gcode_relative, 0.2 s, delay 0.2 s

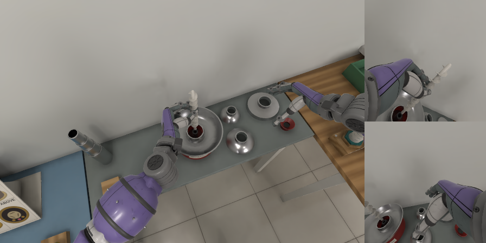R 670 -149 268, 14 63 -76, 98 -22 0, 96, tips 15 -12 123, 21 106 124, 4 106 125, -13 107 122. L 701 99 282, 49 -80 -34, -86 -52 0, 6, tips 15 -35 125, 24 -55 126, 6 -56 125, -10 -41 59. Base. Camera 377 139 825, 47 -1 -88, -16 -98 -8

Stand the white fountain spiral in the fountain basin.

T2 G91 G1 X0.7 Y-0.2 Z-2.1 A0.2 B0.3 C0.0 S0.0
